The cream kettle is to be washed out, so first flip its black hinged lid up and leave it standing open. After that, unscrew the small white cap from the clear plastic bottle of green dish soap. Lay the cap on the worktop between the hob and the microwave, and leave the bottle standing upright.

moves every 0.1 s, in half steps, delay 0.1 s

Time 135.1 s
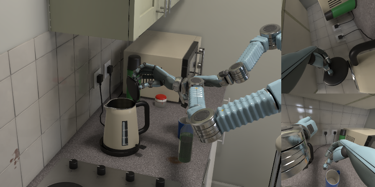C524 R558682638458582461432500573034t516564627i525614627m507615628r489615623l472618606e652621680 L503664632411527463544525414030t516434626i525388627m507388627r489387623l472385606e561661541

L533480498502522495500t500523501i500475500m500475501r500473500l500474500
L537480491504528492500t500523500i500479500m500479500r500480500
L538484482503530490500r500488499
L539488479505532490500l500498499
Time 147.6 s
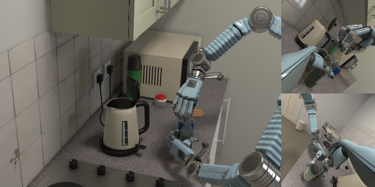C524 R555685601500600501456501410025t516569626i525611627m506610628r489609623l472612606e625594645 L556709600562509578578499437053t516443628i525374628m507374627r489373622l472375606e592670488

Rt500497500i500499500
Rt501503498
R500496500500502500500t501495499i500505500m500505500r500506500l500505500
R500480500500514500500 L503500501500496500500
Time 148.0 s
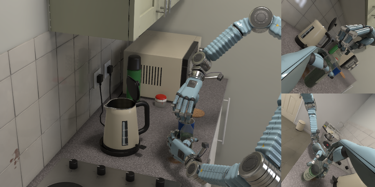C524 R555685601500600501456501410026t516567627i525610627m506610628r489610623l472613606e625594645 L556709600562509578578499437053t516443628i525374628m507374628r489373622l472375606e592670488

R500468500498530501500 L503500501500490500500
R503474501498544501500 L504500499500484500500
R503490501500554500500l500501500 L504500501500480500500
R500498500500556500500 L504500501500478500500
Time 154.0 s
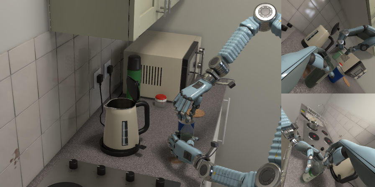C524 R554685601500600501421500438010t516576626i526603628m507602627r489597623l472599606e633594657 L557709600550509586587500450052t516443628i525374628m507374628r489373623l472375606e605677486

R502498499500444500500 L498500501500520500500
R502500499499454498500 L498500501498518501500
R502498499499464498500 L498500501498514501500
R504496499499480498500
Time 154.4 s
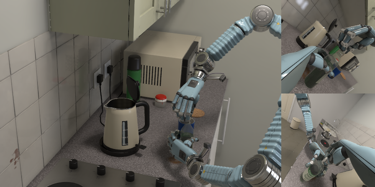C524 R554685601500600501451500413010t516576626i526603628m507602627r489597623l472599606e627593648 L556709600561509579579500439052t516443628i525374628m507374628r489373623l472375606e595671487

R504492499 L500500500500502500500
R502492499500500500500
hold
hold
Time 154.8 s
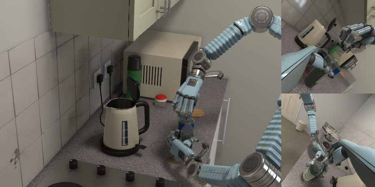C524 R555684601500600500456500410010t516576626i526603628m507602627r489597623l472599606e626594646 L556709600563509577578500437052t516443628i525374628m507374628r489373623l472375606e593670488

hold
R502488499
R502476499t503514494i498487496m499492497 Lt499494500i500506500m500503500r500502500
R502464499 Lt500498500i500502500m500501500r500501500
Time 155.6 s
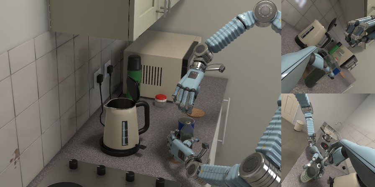C524 R555676602500600501452501412009t516577626i526603627m506602627r489597623l472599606e628588646 L556709600563509577578500437058t516446628i525371628m507371628r489371623l472373606e593670488

R496502525500526500500 L499498498t500515499m500492499r500493500
R496502525500530500500 L489492487i499497500m500497499r500497500l500493500
R496500523500534500500 L476486470t500503500m500501500
R495502521500536500500 L464480454t500498500i500502500
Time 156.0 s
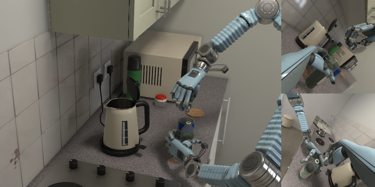C524 R553676607500600500435501424009t516577626i526603627m506602627r489597623l472599606e631586649 L554708598563509577578500437080t516460627i525363627m507363627r488364622l472361606e592669487

R495504521500534500500 L456474444i500501500
R497506522500534500500 L453470441
R496506523501534502500 L454470444
R493512532501534502500 L464474454
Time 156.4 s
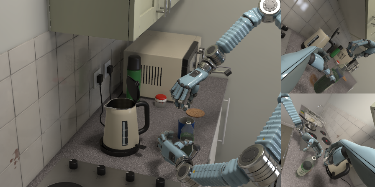C524 R552677612501600500417501444009t516577626i526603627m506602627r489597623l472599606e635585654 L545702585563509577578500437076t517457628i525365627m507364627r488364622l472361606e589661483

R488520543500534500500 L473480467
R480534561500532500500 L486490484
R474550575500530500500t504514495i497486496
R471560579500528500500
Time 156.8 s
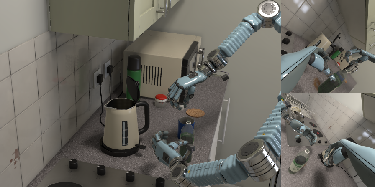C524 R549683623501600500406501466009t516577626i526603627m506602627r489597623l472599606e637592662 L540699579563509577578500437076t517457628i525365627m507364627r488364622l472361606e587655482

R470564575501526502500
R468566569501524502500
R469568567501524502500
R470570569501524502500
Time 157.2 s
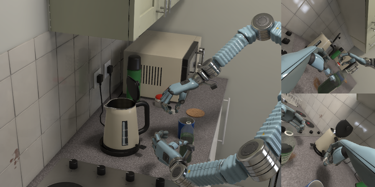C524 R541700641501600500401501488009t518576626i525603627m506601627r489597623l472599606e636611667 L540699579563509577578500437076t517457628i525365627m507364627r488364622l472361606e587655482

R469572567501522502500
R468574565501522502500e480570480
R471574562501524502500e480572475
R473570555501526502500e483576472
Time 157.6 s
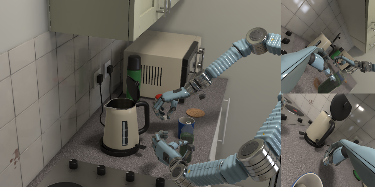C524 R535714653500600500400500503009t518576626i525603627m506601627r489597623l472599606e633622665 L540699579563509577578500437076t517457628i525365627m507364627r488364622l472361606e587655482

R479568546501526502500e483576466
R484558531503520501500e487566464
R489550517503512501500
R494538507
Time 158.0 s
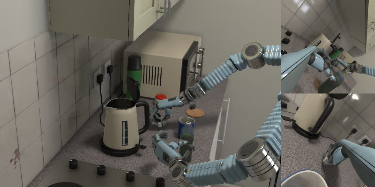C524 R531728662501600500402501520009t518576626i525603627m506601627r489597623l472599606e629637658 L540699579563509577578500437076t517457628i525365627m507364627r488364622l472361606e587655482

R498526501
hold
R499502498t501514494
hold
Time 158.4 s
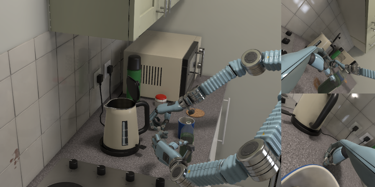C524 R531733663500600500402500520009t518576626i525603627m506601627r489597623l472599606e629643654 L540699579563509577578500437076t517457628i525365627m507364627r488364622l472361606e587655482

hold
R500500500t501511496i498490497m500495498
Rt501504499i499496499m500498499
Rt501499500i500501500m500501500r500501500l500501500
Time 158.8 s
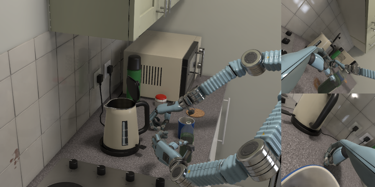C524 R531733663500600500402500520010t516576626i525603627m506601627r489597623l472599606e629644654 L540699579563509577578500437076t517457628i525365627m507364627r488364622l472361606e587655482

Rt500496500i500503500m500503500r500504500l500504500
Rt500496501i500505500m500505500r500506500l500506500
Rt500496499i500506500m500508500r500512500l500512500
Rt499495501i500504500m500506500
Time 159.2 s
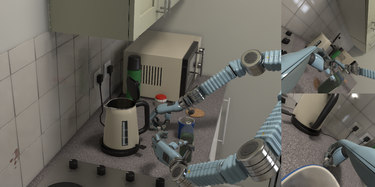C524 R531733663500600501402500520018t517571627i525607627m506605627r489602623l472604606e629644654 L540699579563509577578500437076t517457628i525365627m507364627r488364622l472361606e587655482

Rt500499500i500501500m501503500
Rt499496501
Rt499498501
Rt500502498
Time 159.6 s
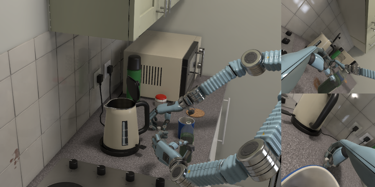C524 R531733663500600501402500520027t516566629i525610627m507609627r489610623l472612606e629644654 L540699579563509577578500437076t517457628i525365627m507364627r488364622l472361606e587655482

Rt501504498
R500496500
R500482500t500501500
R503466501
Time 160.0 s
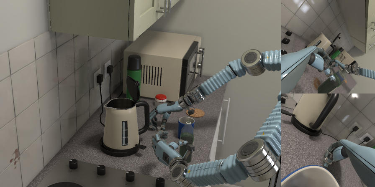C524 R531732663500600501402500520024t516569627i525610627m507609627r489610623l472612606e629643654 L540699579563509577578500437076t517457628i525365627m507364627r488364622l472361606e587655482

R506448500
R512434498t500493500i500506500m500506500r500506500l500507500
R519428495t500491500i500508500m500508500r500508500l500509500
R527428492t500493500
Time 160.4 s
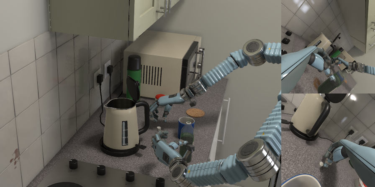C524 R532720662499600501402499521030t516566627i525613628m507613627r489613623l472616606e631634660 L540699579563509577578500437076t517457628i525365627m507364627r488364622l472361606e587655482

R531434491
R531440491
R527452492
R521466494
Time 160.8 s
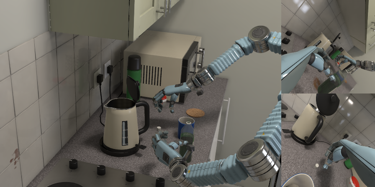C524 R538706660499600501402499520039t516561627i525617627m507617627r489618623l472621606e636621668 L540699579563509577578500437076t517457628i525365627m507364627r488364622l472361606e587655482

R511482496
hold
hold
hold
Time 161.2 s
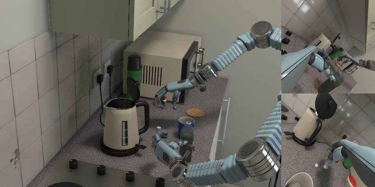C524 R540703660500600501402500520039t516561627i525617627m507617627r489618623l472621606e638616670 L540699579563509577578500437076t517457628i525365627m507364627r488364622l472361606e587655482

hold
hold
hold
hold
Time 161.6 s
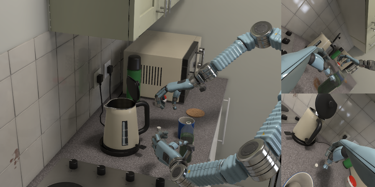C524 R540703660500600501402500520039t516561627i525617627m507617627r489618623l472621606e638616670 L540699579563509577578500437076t517457628i525365627m507364627r488364622l472361606e587655482

hold
hold
hold
hold
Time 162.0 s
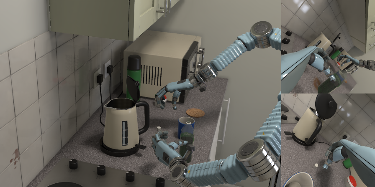C524 R540703660500600501402500520039t516561627i525617627m507617627r489618623l472621606e638616670 L540699579563509577578500437076t517457628i525365627m507364627r488364622l472361606e587655482

done
